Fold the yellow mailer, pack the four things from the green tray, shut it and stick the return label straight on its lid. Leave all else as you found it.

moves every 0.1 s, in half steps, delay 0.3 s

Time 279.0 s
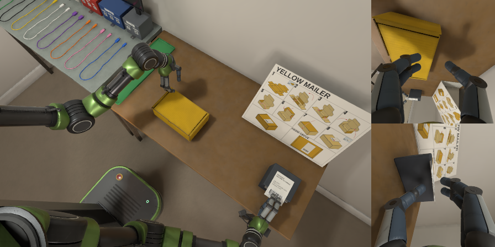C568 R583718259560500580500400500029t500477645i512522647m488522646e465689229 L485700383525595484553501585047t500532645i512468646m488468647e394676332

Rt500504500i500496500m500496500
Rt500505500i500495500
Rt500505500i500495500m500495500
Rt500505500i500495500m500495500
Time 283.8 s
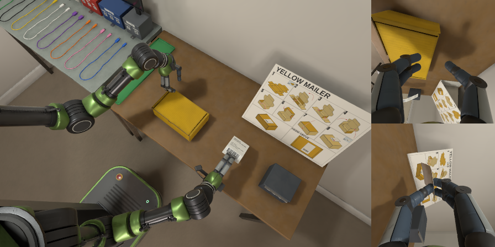C568 R539701299562505578503400504000t500495644i512506646m488506646e423692230 L485700383526595484553500585047t500532645i512468646m488468647e394676332

R401498586498500501500
R399498586
R401498586498500501500
R401498586
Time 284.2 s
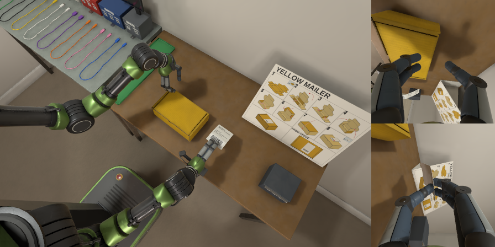C568 R524701313562507578504400505000t500495644i512506646m488506646e419691222 L485700383526595484553500585047t500532645i512468646m488468647e394676332

R401498586
R400498588498500501500
R398498588
R398498588498500501500
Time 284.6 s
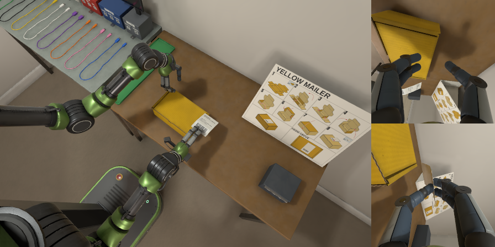C568 R506701329563508577505400507000t500495644i512506646m488506646e425691216 L485700383526595484552500585047t500532645i512468646m488468647e394676332

R404498581
R429498559499500502500
hold
hold
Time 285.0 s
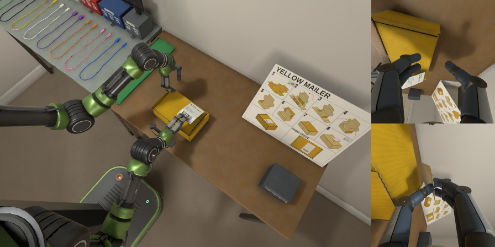C568 R491701343563510577506400508000t500495644i512506646m488506646e433692221 L485700383526595484552500585047t500532645i512468646m488468647e394676332

hold
hold
hold
Rt500518490
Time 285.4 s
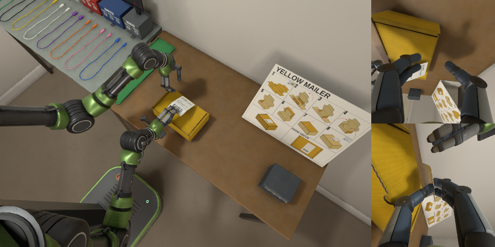C568 R484701349563510577506401508000t500495644i512506646m488506646e434693224 L485700383526595484553500585047t500532645i512468646m488468647e394676332

hold
hold
hold
R501500498
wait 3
R496502501
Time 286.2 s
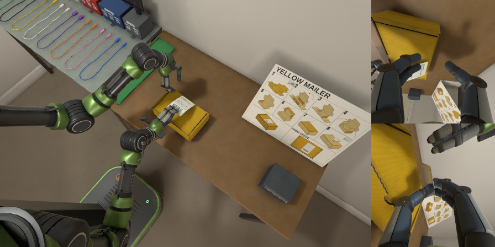C568 R485701349563510577507401508000t500495644i512506646m488506646e434693224 L485700383526595484552500585047t500532645i512468646m488468647e394676332

R496506501 L501498496
R494512500 L515502483
R494518498 L533506470
R495522496 L547508457
R497524495 L553510453
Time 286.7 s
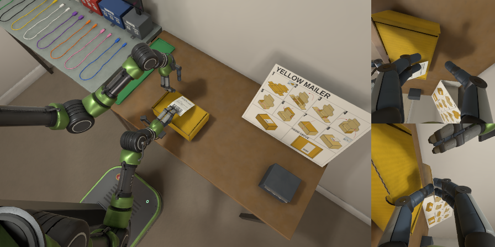C568 R484702349563510577507401508000t500495644i512506646m488506646e434693224 L486700383526595484552500585047t500532645i512468646m488468647e394676332

R497526495 L550514454
R497524495 L546522457
R497518497 L537536465
L528548475
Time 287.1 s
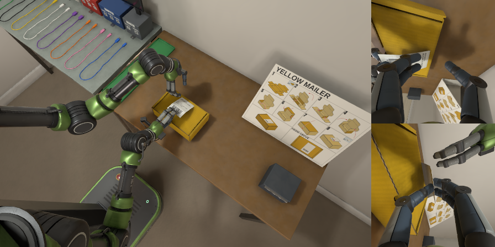C568 R484706349563510577507401508000t500495644i512506646m488506646e434693223 L494702376526595484553500585047t500532645i512468646m488468647e398674329

L517550484
L508544492
L501536496
L499530498
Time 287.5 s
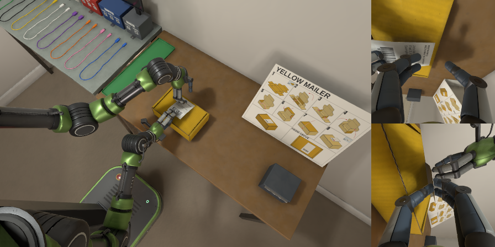C568 R484709349563510577507401508000t500495644i512506646m488506646e434693223 L499708371526595484553500585047t500532645i512468646m488468647e400674327

L499520498
Li500500501
R498498499
Li500499502
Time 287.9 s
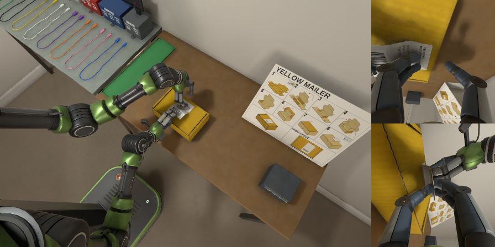C568 R484709349563510577507401508000t500495644i512506646m488506646e434693223 L500712371526595484553500585047t500532645i512468645m488468647e400674327

Li500499503
hold
hold
Li500499503
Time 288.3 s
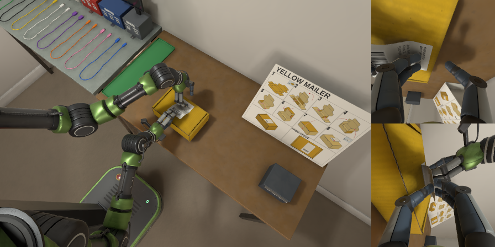C568 R484709349563510577507401508000t500495644i512506646m488506646e434693223 L500712371526595483553501585047t500532645i512468645m488468647e400674327

Rt500514493i500486493m500487493
Rt500505498i500495498m500495498
Rt500499500i500501500m500501500
Rt500498500i500502500m500502500
Rt500497500i500503500m500503500
Rt500496500i500504500m500504500
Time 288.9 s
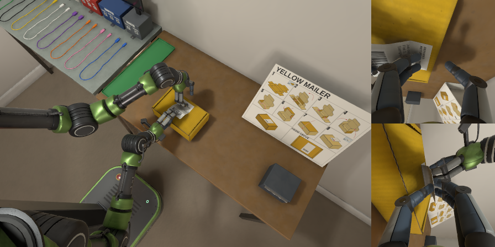C568 R483708349563510577507401508000t500494645i512507646m488507646e434693223 L500712371526595483553501585047t500532645i512469646m488468647e400674327

Rt500492500i500506500m500506500 Li500498503
Rt500491500i500505500
Rt500491501i500504500
Rt500492502m500502501
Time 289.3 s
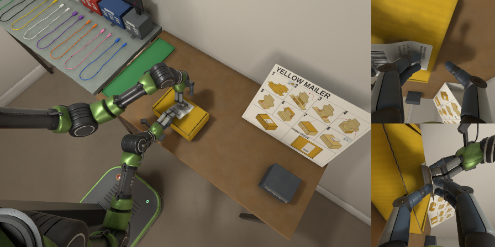C568 R483708349563510577507401508003t500490644i512510646m488510646e434693223 L500712371526595483553501585047t500532645i512469646m488468647e400674327

Rt500492502
Li500497502
R499506498t500493502
R491506489t500493502
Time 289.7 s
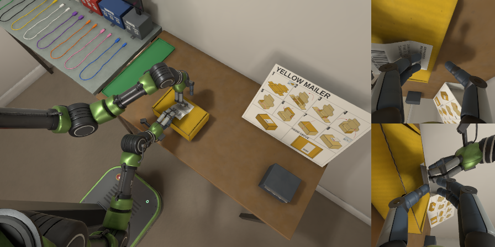C568 R483708349563510577506401508013t500485644i512515646m488515647e434693223 L500712371526595483553501585047t500532645i512469647m488468647e400673327

R482506476
R476506468t500494502 Li500497501
R472502465500502500500 Li500497501
R471500463t500499501 L497516497
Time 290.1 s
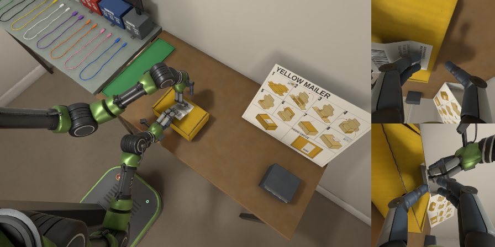C568 R482708347563510577507401508017t500481646i512515646m488515647e434692221 L500712371526595483553501585047t500532645i512469647m488468647e400673327

R472498461t500504499 L497512497i500497502
R481494455t500506498 L493496494
R496490449 L489480488
R504486443 L475476470
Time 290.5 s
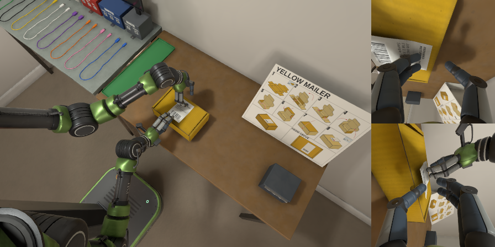C568 R478708343564511576507401508020t500478647i512515646m488515647e434692217 L500712371526595483553501585047t500532645i512468646m488468647e400673327

R507484440t500501500 L463480454i500498500
R507482438 L464498457i500502499
R509482438 L477514473
R511482439 L489522488i500502499
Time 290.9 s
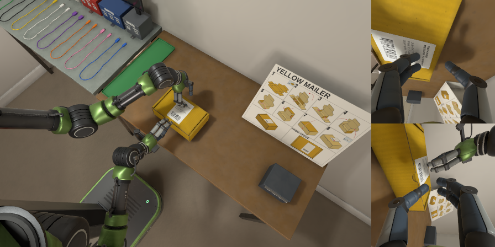C568 R478707334564511576507401508015t500483645i512515646m488515647e433689207 L497710368526595484552500585048t500532645i512466648m488468647e397676325

R512486443 L496524499
R508490458
R503492476
hold
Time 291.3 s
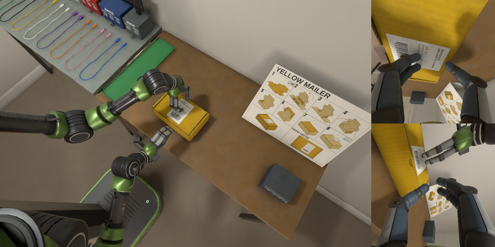C568 R479704324563511577507401508015t500483645i512515646m488515647e430686198 L494712364526595484552500585047t500532645i512468647m488468647e394679323

L498504499
L495492496
L488478490
L471474469
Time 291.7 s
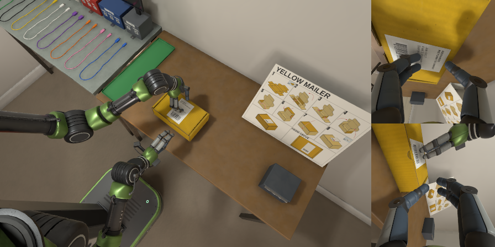C568 R480703321564511576507401508015t500484645i512515646m488515647e428685195 L494712364526595484552500585047t500532645i512468646m488468647e394679323

L458480451
L460500451
L474516468
L487522486
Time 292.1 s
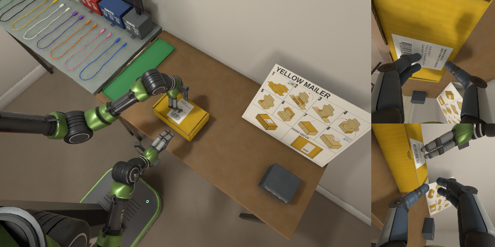C568 R480703321564511576507401508015t500484645i512515646m488515647e428685195 L491710361526595484552500585047t500532645i512468647m488468647e392681321

L497522497
L498516499
hold
hold
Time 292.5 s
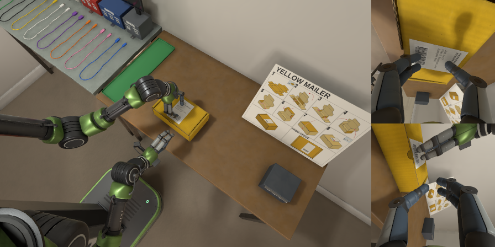C568 R480703321564511576507401508015t500484645i512515646m488515647e428685195 L488712357526595484552500585047t500532645i512468647m488468647e388683318

hold
hold
Rt500496500i500504500m500504500 L496474501
Rt500488500i500513500m500513500 L491446502
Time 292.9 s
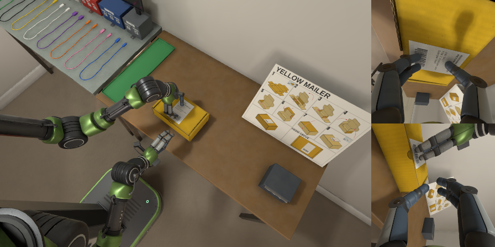C568 R480703321564511576507401508015t500484645i512515646m488515647e428685195 L488713357526595484552500585047t500532645i512468646m488468647e388683318

L475430507
Rt500492500 L455434512
L428442519
L410444524
L398442529
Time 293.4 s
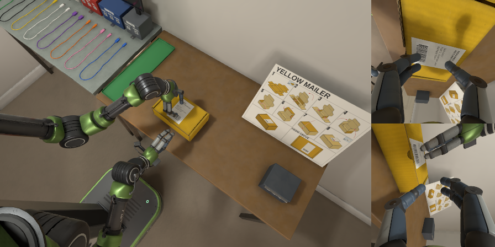C568 R480704321564511576507401508033t500474645i512524646m488525647e428685195 L487707358526595484552500585047t500532645i512468647m488468647e389683319

L394442530
L391442532
L394446528
L424460520
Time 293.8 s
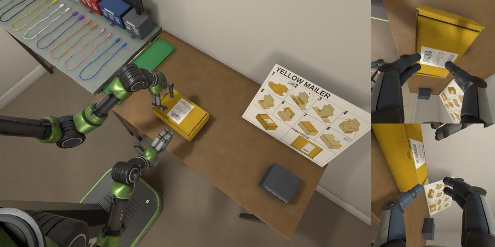C568 R480703321564511576507401508040t500471646i512528646m488528647e428685195 L473697362527595484552499585047t500532645i512468647m488468647e381685320

L456478510
hold
hold
hold
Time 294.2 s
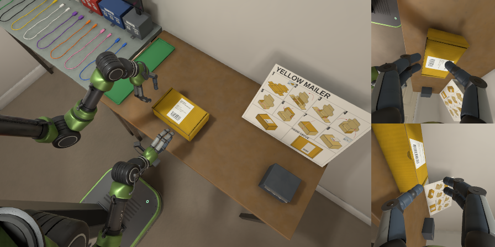C568 R480703321564511576507401508040t500471646i512528646m488528647e428685195 L459689366527595484552499585047t500532645i512468647m488468647e377687320

L498498499
hold
hold
hold
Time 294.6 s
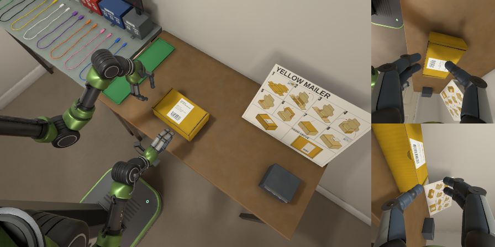C568 R480703321564511576507401508040t500471646i512528646m488528647e428685195 L457689367526595484553500585047t500532645i512468647m488468647e377687321

hold
hold
hold
hold
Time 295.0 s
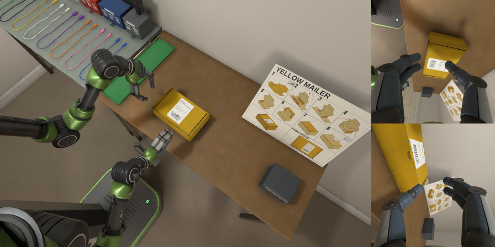C568 R480703321564511576507401508040t500471646i512528646m488528647e428685195 L457688367526595484553500585047t500532645i512468647m488468647e377687321

hold
hold
hold
hold
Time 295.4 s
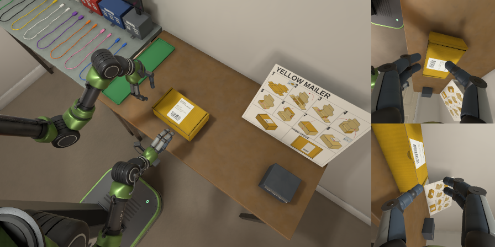C568 R480703321564511576507401508040t500471646i512528646m488528647e428685195 L457688367526595484553500585047t500532645i512468647m488468647e377687321

done
